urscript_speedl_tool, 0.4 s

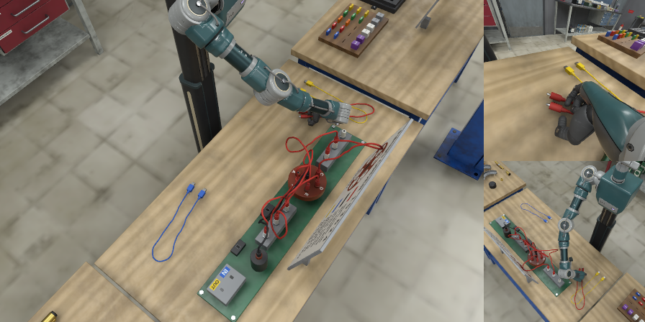R 207 1383 1063, -43 90 3, 7 0 100, 12, tips 17 28 106, 18 65 107, 6 44 74, -10 40 66, -21 39 60. Base. Camera 2181, -4 85 53, 100 5 0

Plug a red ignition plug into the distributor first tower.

speedl(in_tool([0.000, 0.000, 0.000, 0.00, 0.00, 0.00]), a=5)
rq_move(239)
set_thumb([0.000, 0.013, 0.000])
set_index([0.002, -0.016, 0.001])
set_middle([0.000, 0.000, 0.000])
set_ring([0.000, 0.000, 0.000])
set_little([0.000, 0.000, 0.000])
set_base([0.000, 0.000, 0.000])
